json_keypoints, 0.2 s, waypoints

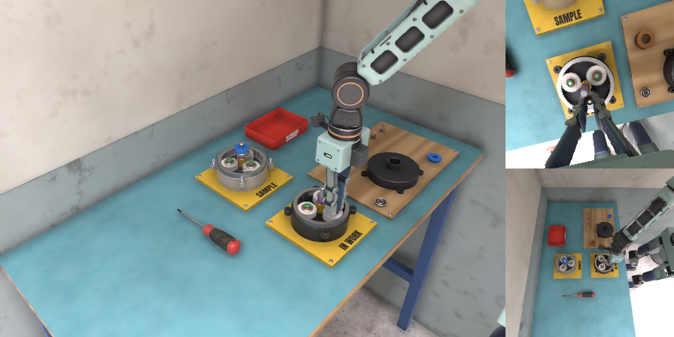R 461 86 945, 0 0 -100, 0 -100 0, 15. Base. Camera 83 720 1583, 56 -57 -60, -72 -70 -1
{"arm": {"points": [461.2, 86.6, 1064.9, 461.5, 103.7, 944.9, 461.5, 69.2, 944.9]}, "base": [0.0, 0.0, 0.000]}

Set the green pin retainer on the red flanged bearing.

{"arm": {"points": [461.1, 86.8, 1064.7, 461.5, 110.4, 944.7, 461.6, 62.8, 944.7]}}
